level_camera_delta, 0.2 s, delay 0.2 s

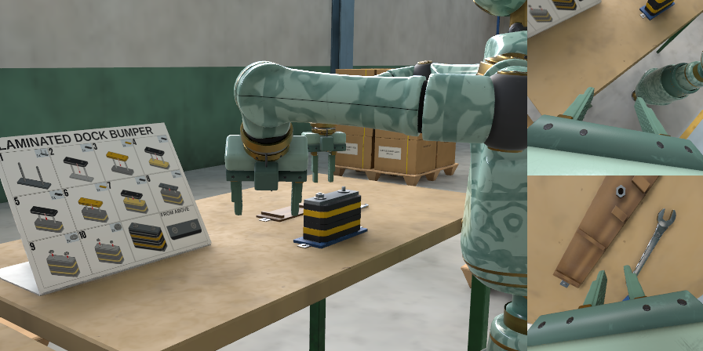R 159 303 1688, 0 100 0, 99 0 17, 31. L 5 210 933, 0 82 57, 100 1 -1, 72. Base. Camera 403, 0 17 98, 100 0 0

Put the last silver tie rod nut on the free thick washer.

R512517596501521500500 L500500500 B500500500
